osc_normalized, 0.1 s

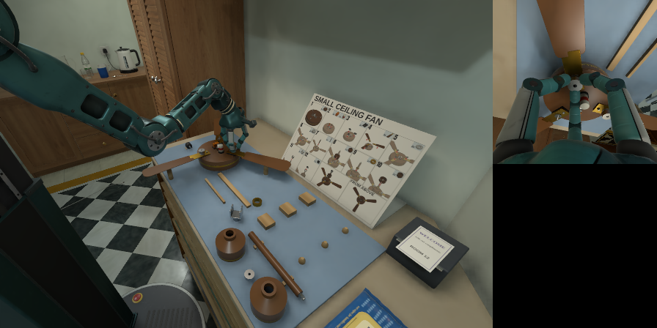R 426 402 97, 0 0 -100, -93 -36 0, 18, tips 0 -17 151, 15 9 151, -15 9 152. Base. Camera 441 -378 566, 3 81 -58, 100 -6 -2

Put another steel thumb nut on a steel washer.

[0.000, 0.000, -0.007, 0.000, 0.000, 0.000, 0.97, 0.000, 0.000, 0.000, 0.000, 0.000, 0.000, 0.000, 0.000, 0.000, 0.000, 0.000, 0.000]
